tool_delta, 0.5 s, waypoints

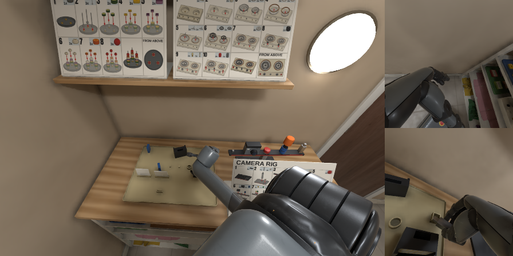R 92 676 482, 1 100 4, 37 -5 93, 13, tips 17 31 123, 25 61 124, 6 60 124, -14 43 56. L -359 930 -129, 41 60 69, 81 -59 3, 96, tips 17 13 122, 29 -106 123, 6 -107 125, -18 -107 121. Base. Head -40 42. Camera 1656, 0 67 74, 100 0 0

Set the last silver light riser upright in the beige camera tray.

R603416508504520498487t501512496i500495498m500493497r500500500 L500499500 B500500500
